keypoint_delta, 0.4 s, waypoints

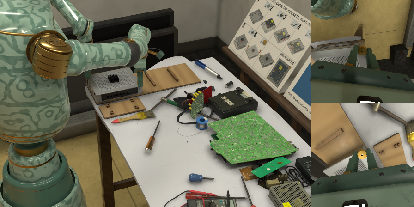R -64 1097 1774, 0 100 0, 6 0 -100, 22. L -288 1098 1848, 1 100 -1, -1 1 100, 24. Base. Camera 1159, 0 56 83, 100 0 0

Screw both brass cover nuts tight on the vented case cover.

R501500500516500471481500530 L501500499515500471482501533 B500500500
